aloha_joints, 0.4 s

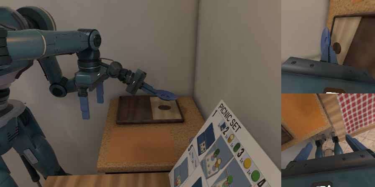R joints 100 30 -99 109 -83 83 -103, 409 -81 209, 0 0 -100, 0 -100 0, 110. L joints 0 18 6 113 9 -55 102, 528 348 104, 85 12 -52, -51 -8 -86, 3. Torso joints 431. Camera 719 -799 549, -20 91 -36, 98 21 -2
[-0.006, 0.316, 0.097, 1.968, 0.155, -0.961, 1.784, 0.03, 1.743, 0.527, -1.733, 1.897, -1.453, 1.453, -1.790, 1.00, 0.431]

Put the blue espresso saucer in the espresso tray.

[-0.133, 0.389, 0.193, 1.979, 0.279, -0.868, 1.745, 0.00, 1.743, 0.527, -1.733, 1.897, -1.453, 1.453, -1.790, 1.00, 0.431]
